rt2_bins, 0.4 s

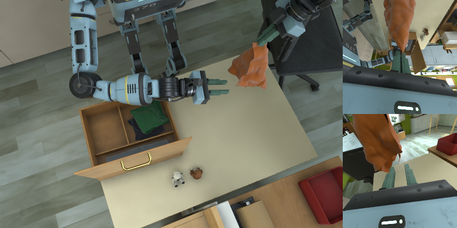R 532 110 1005, 22 95 -23, 97 -22 0, 27. L 515 196 1233, -1 -53 -85, 97 -21 13, 2. Base. Camera 902 -242 2017, -31 13 -94, 35 94 1

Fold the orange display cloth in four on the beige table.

0 129 131 127 129 128 128 193 128 128 128 128 128 128 244 128 128 128
